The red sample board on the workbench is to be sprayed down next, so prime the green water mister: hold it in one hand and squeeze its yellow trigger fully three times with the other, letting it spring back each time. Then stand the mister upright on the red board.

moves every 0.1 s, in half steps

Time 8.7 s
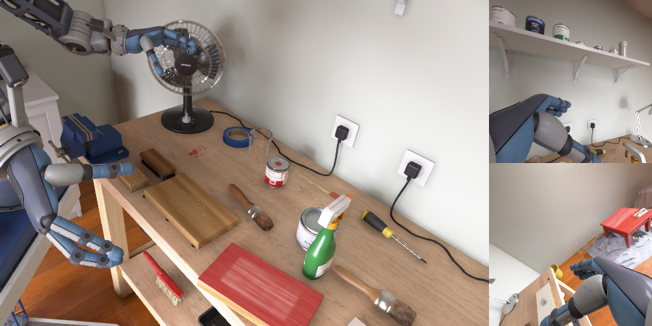C536 R473574325593531520505542410080t513490603i518589604m503590605r489590602e349529350 L469578449578542454438542434081t513510603i518411604m503411605r489410602e366526412

R498498500 L498498500
R508510508496498504500 L504500498498500502500
R526530520488494510500 L512502492494500504500
R542546532482490516500 L522506488490500508500
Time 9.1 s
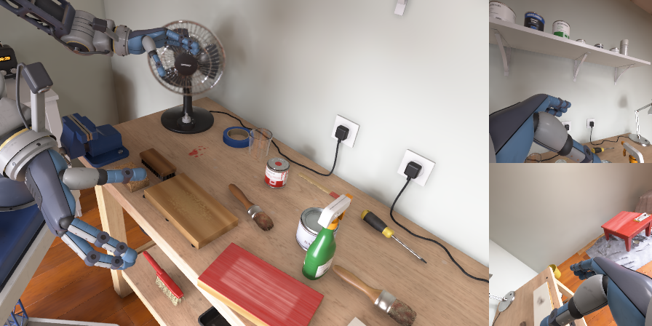C536 R475578327591535521506539408080t513490603i518589604m503590605r489590602e354528351 L471578448577543453437539433081t513510603i518411604m503411605r489410602e366525412

R550554540478488518500 L528508484488502510500
R552558542476488516500 L530510482486502512500
R552558542476486512500 L530514478484500514500
R554560544476486510500 L530518474484500514500
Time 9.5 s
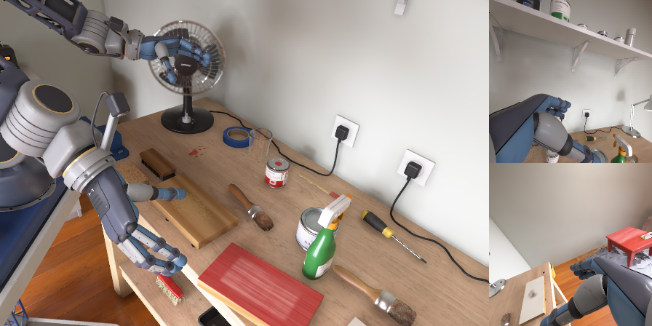C536 R488592337584551522512521403080t513490603i518589604m503590605r489590602e372524351 L478581443572544447433524429081t513510603i518411604m503411605r489410602e370525414

R556562546476484508500 L530522470482500512500
R558566548476482506500 L530524468482500512500
R558566548476482504500 L528526466484502514500
R560568548478482502500 L528526466484502514500
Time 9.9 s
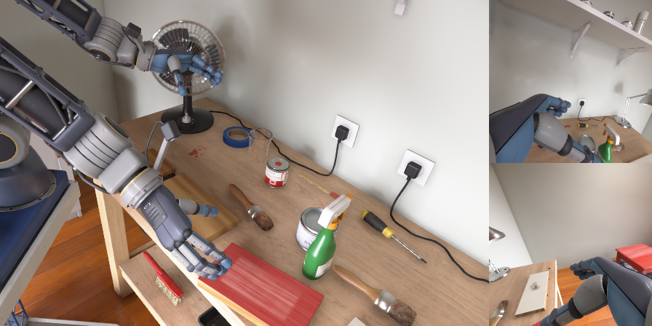C536 R501607347578558522524505403080t513490603i518589604m503590605r489590602e395526350 L485587436567544441431508428081t513510603i518411604m503411605r489410602e375524416

R560568546482480500500 L530528466484500514500
R558568546486480496500 L530530464482500514500
R558570546488480494500 L530530462482500514500
R558570548492478494500 L530530460484502512500
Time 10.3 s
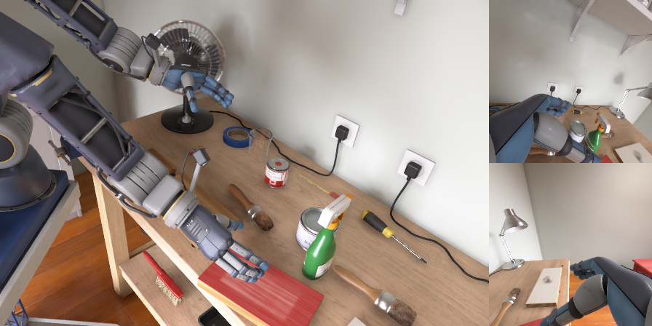C536 R513621356576559526536495407080t513490603i518589604m503590605r489590602e419534351 L491593429563543436431493428081t513510603i518411604m503411605r489410602e383524418

R558570546496478492500 L530532460484502512500
R558570544498478492500 L530532460484500512500
R560570544500478490500 L528530462486500512500
R558570546504476490500 L526528464488502510500
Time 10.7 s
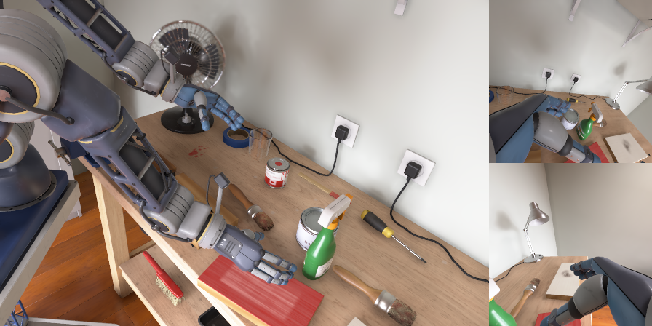C536 R528639368574555539553490416080t513490603i518589604m503590605r489590602e438547352 L499601419558541430432477430081t513510603i518411604m503411605r489410602e392525420

R558572546508476490500 L524526468488502510500
R554568544510478488500 L522524470490500508500
R550566540510478488500 L520522472492500506500
R544558536510480490500 L516520476492500506500
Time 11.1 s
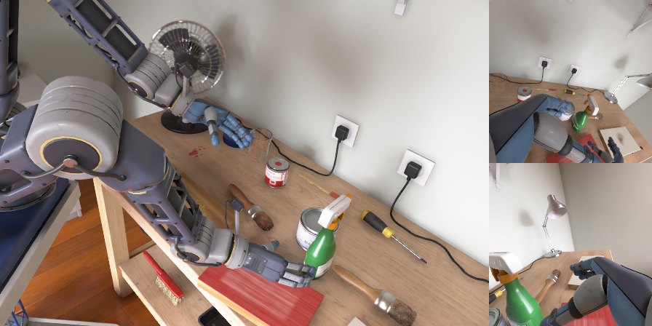C536 R540654378570546555565491425080t513490603i518589604m503590605r489590602e454565349 L504607413556539427433468433081t513510603i518411604m503411605r489410602e400526421

R538552532512482490500 L514518478492500506500
R530542526510486492500 L512514480494500504500
R524534520508488494500 L512512484496500504500
R514522514506492496500 L506506490
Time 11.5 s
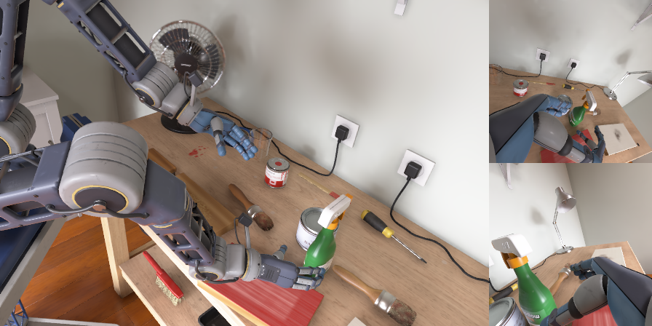C536 R547662383566538565572492431080t513490603i518589604m503590605r489590602e461579347 L507610409554538425435463434081t513510603i518411604m503411605r489410602e405528421

L500502494498500502500
hold
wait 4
R496496500 L496496502
hold
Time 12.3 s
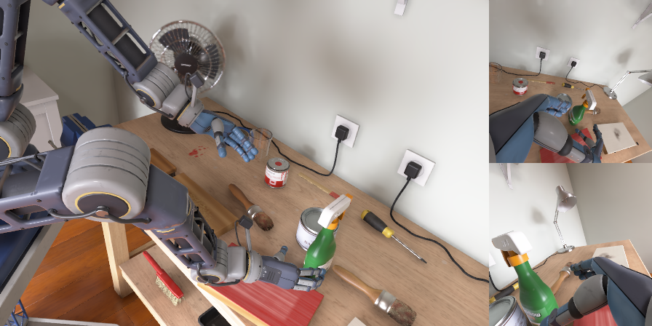C536 R547663384566537566573492432080t513490603i518589604m503590605r489590602e462580347 L507610408554538425435462434081t513510603i518411604m503411605r489410602e405528421

hold
R502500504t500501500i500499500m500499500r500499500
R516508520500502500500t500505501i500495501m500495500r500495500
R532520538500506500500t500504501i500493501
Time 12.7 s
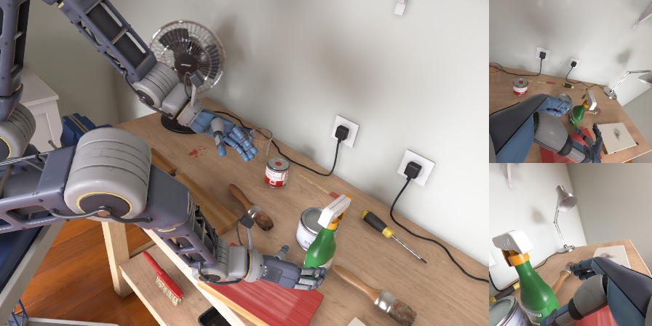C536 R548664386566538565572492431080t513491604i518587605m503588605r490588602e463582348 L507610409554538425435462434081t513510603i518411604m503411605r489410602e405528421

R542524546500506498500t500508501i500493501m500495500r500495500
R544524546500504498500i500495500m500495500r500495500
R540522540t500505500i500495500m500495500r500495500
R534518534500502500500t500504500i500496500m500495500r500495500
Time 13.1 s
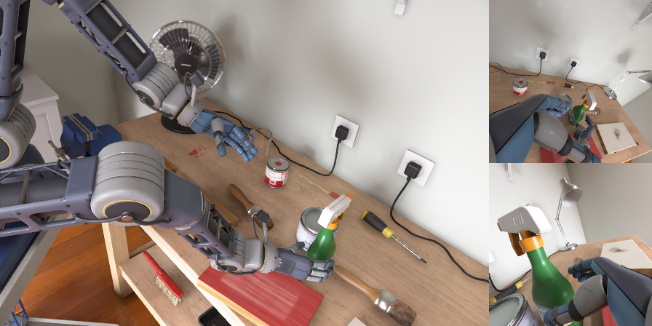C536 R558669395568537563570492429068t513499605i518579605m503582605r490581602e466592356 L507610409554538425435462434081t513510603i518411604m503411605r489410602e405528421

R528514526t500504500i500495500m500495500r500495500
R520510520t500505500i500496500m500495500r500495500 L498498500
R510504510t500504500i500496500m500495500r500495500
Rt500504500i500496500m500495500r500495500
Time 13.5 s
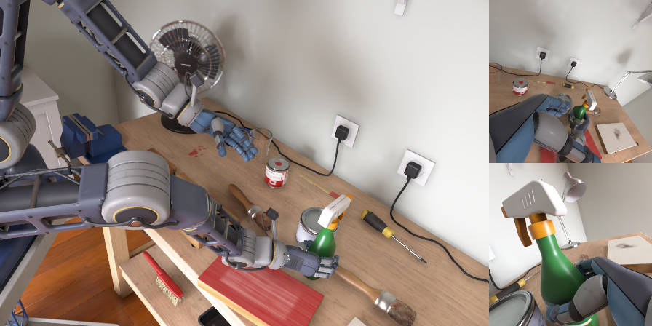C536 R563672399568537563570492429059t513503605i518574605m503576605r490576602e467598360 L507610409554538425435462434081t513510603i518411604m503411605r489410602e405528421

Rt500504500i500496500m500495500r500495500
Rt500504500i500495500m500495500r500495500
Rt500499500i500495500m500495500r500495500
Ri500495500m500495500r500495500
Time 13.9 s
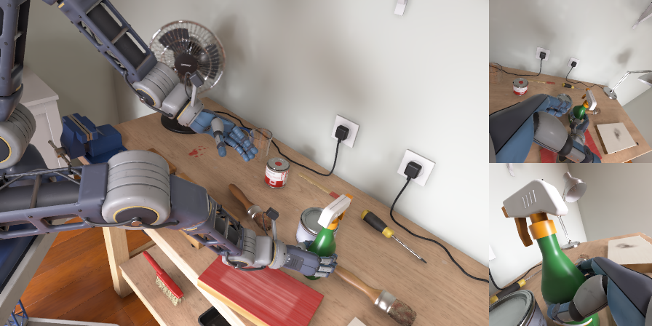C536 R563672400568537563570492429050t513506605i517568605m504570605r490569602e467598360 L507610409554538425435462434081t513510603i518411604m503411605r489410602e405528421

Ri500495500m500495500r500495500
Ri500500499m500495500r500495500
Ri500501500m500495500r500495500
Rt500508500i500496500m500498500r500495500
